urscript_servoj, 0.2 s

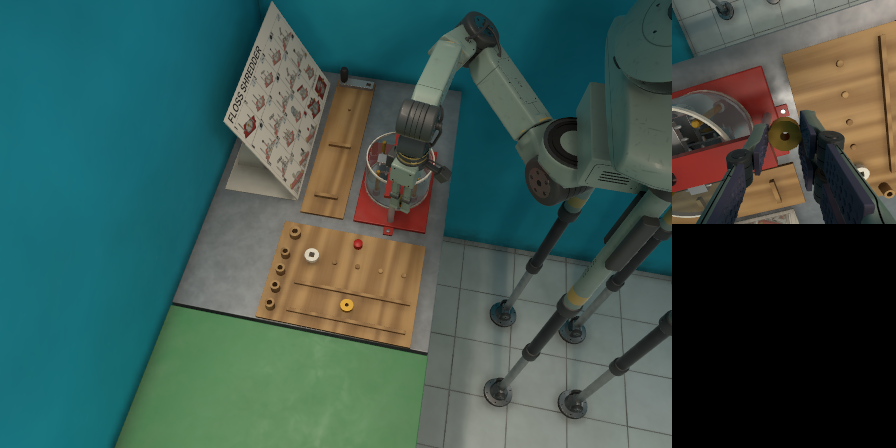R joints 53 104 -64 128 -62 100 -82, 543 87 969, 0 0 -100, 28 96 0, 28. Torso joints 609. Base. Camera 534 832 2009, 11 -52 -84, -98 -21 0
servoj([0.9267, 1.8237, -1.1113, 2.2402, -1.0838, 1.7495, -1.4393])
rq_move(196)
set_torso([0.609])
set_base([0.000, 0.000, 0.0000])

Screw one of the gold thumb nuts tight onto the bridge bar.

servoj([0.9561, 1.8386, -1.0900, 2.1991, -1.0644, 1.7779, -1.6564])
rq_move(213)
